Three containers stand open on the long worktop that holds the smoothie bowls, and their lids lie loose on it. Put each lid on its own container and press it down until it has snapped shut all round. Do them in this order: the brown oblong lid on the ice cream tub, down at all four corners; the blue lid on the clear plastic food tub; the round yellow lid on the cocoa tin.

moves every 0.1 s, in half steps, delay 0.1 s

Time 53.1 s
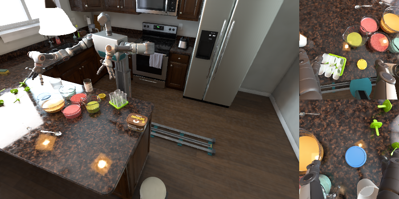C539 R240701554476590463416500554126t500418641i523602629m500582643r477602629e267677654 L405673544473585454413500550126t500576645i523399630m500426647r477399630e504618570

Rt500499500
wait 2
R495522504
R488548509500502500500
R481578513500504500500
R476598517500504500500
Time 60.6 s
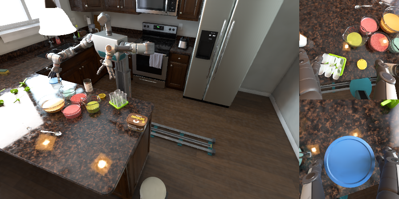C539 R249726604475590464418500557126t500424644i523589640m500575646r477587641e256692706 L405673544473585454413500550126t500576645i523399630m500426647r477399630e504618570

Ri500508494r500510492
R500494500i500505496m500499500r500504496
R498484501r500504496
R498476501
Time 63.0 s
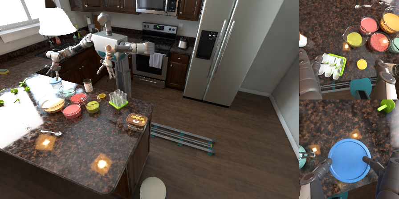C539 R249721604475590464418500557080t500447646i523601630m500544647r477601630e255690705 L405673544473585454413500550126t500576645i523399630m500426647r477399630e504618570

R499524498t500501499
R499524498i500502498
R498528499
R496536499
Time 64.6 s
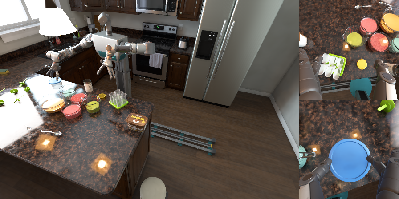C539 R249720604475590464418500557087t500447645i523601631m500552647r477602629e255691705 L405673544473585454413500550126t500576645i523399630m500426647r477399630e504618570

R503480497t500496500m500504500
R509458487t500490500m500509500
R529456461500496500500m500509499
R550464433500492500500
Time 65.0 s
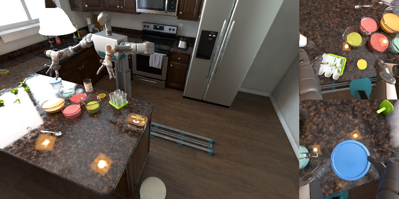C539 R250716603475590464418500558094t500444645i523601631m500555647r477602629e255690702 L405673544473585454413500550126t500576645i523399630m500426647r477399630e504618570

R564472416501488502500
R576476415499488502500e527506401
R590480426498488501500
R601486437498488501500e523490423
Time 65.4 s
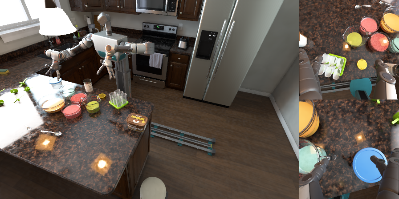C539 R263709586477590462414500551105t500438645i523601631m500561646r477602629e258690683 L405674544474585454413500550126t500576645i523399630m500426647r477399630e504618570

R609494452498488501500e521486432
R614498461500488500500e519482439
R615500465499488498500e525486439
R615500467498488499500e527480439
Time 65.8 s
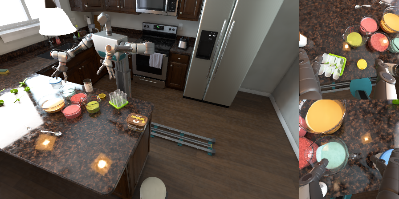C539 R287707575480589460410499543106t500437645i523601631m500561646r477602629e263687667 L405673544474585454413500550126t500576645i523399630m500426647r477399630e504618570

R615502467498488501500e534484435
R615500467500488500500e541480431
R617500466499488498500e546478432
R617500466499488498500
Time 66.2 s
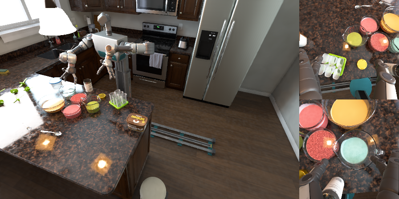C539 R313708567484589458406499535106t500437645i523601631m500561646r477602629e271683652 L405673544474585454413500550126t500576645i523399630m500426647r477399630e504618570

R616502469500488500500
R616502470498486501500e559476436
R616510479498486499500
R615518487499488498500
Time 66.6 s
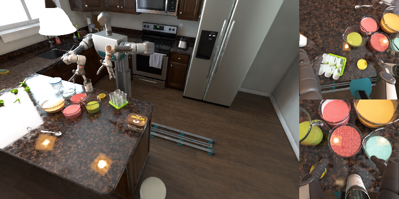C539 R339708560487589456403499526106t500437645i523601631m500561646r477602629e284679637 L405674544474585454413500550126t500576645i523399630m500426647r477399630e503618570

R616528500500488500500
R613534511498486501500
R607542521498486499500
R597546528499488498500e547508483
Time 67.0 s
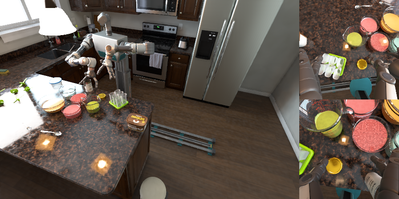C539 R365714560491589454401499516106t500437645i523601631m500561646r477602629e300680629 L405673544474585454413500550126t500576645i523399630m500426647r477399630e504618570

R569540527500492500500e534502487
R543528521500494500500
R522514513499496498500
hold
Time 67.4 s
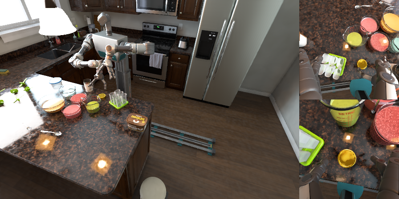C539 R381722566495588453400499510106t500437645i523601631m500561646r477602629e308683626 L405674544473585454413500550126t500576645i523399630m500426647r477399630e504618570

hold
hold
R501522496
R500544494
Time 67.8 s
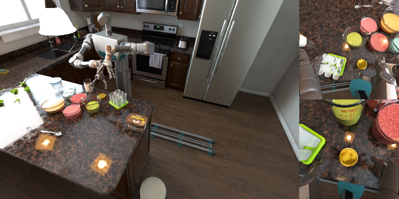C539 R382723566496588453400500509106t500437645i523601631m500561646r477602629e308683626 L405673544473585454413500550126t500576645i523399630m500426647r477399630e504618570

R500566494
R500580494
R501572496
R499554498
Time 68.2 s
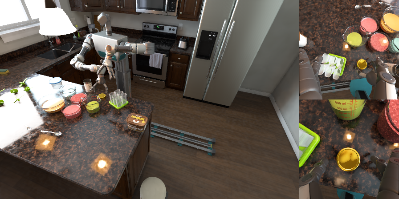C539 R382736565496588453400500509106t500437645i523601631m500561646r477602629e310689628 L405673544473585454413500550126t500576645i523399630m500426647r477399630e504618570

R501540502
R501526502
hold
R500504500
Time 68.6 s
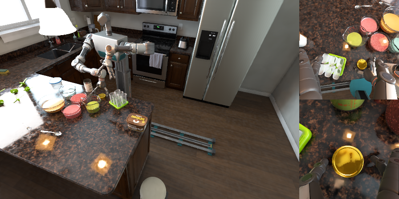C539 R383746565496588453400500509106t500437645i523601631m500561646r477602629e311692630 L405673544473585454413500550126t500576645i523399630m500426647r477399630e504618570

hold
hold
Rt500503500i500502498m500497500
Rt500509500m500491500
Rt500512500m500487500
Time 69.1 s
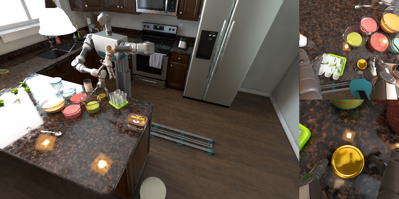C539 R383746565496588453400500509105t500438645i523601631m500561646r477602629e311693630 L405673544473585454413500550126t500576645i523399630m500426647r477399630e504618570

Rm500487500
Rm500494500
Rt500505499m500495500
Rt500496500i500502498m500494500r500500501
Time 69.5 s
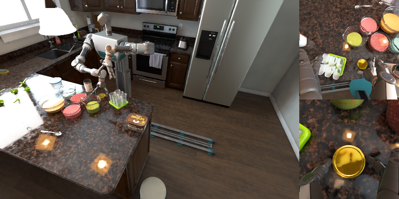C539 R383746565496588453400500509082t500448645i523600631m500548646r477602629e311693630 L405673544473585454413500550126t500576645i523399630m500426647r477399630e504618570

Rt500503501i500499500m500483499r500497503
Rt500511501i500496503m500474497r500494505
Rt500517501i500494505m500475497r500494505
Rt500521499i500495504m500472495r500494505
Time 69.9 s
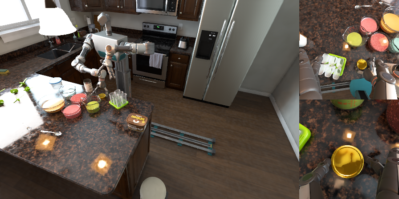C539 R382746565496588453400500509079t500446645i523597634m500543646r477600631e311693630 L405673544473585454413500550126t500576645i523399630m500426647r477399630e504618570

Rt500524498i500497502r500494505
Rt500520499i500497502m500473496r500493505
Rt500518499m500475496r500493505
Rt500517499i500497502m500475496r500493504
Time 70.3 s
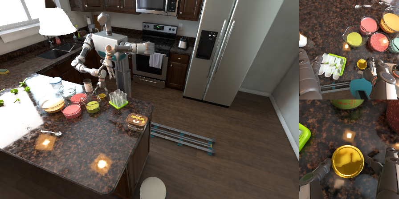C539 R383746565496588453400500509078t500448645i523591639m500543647r477593637e311693630 L405673544473585454413500550126t500576645i523399630m500426647r477399630e504618570

Ri500497502r500493504
hold
Rt500516499m500476496r500494503
R500498500t500516500
R500484500t500515500m500477497r500494503
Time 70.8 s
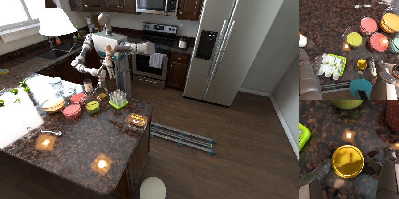C539 R382746565495588453400500509078t500447645i523588641m500543647r477585642e311693630 L405673544473585454413500550126t500576645i523399630m500426647r477399630e504618570

R498468499r500495503e495492497
R490450501i500499500m500478497r500496502e487484497
R483432505t500514500e478472494
R475414507i500499501r500499500e471462491
